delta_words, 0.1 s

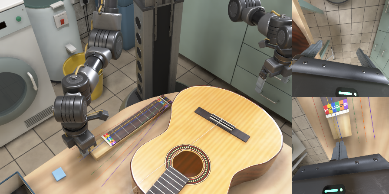R -201 795 497, 0 100 0, 67 0 -74, 1. L 452 752 750, 0 100 0, 91 0 41, 110. Base. Camera 1589, 0 74 68, 100 1 0

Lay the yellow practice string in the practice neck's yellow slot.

R left 1 down 1 away 1 open 6 L right 0 B500500500
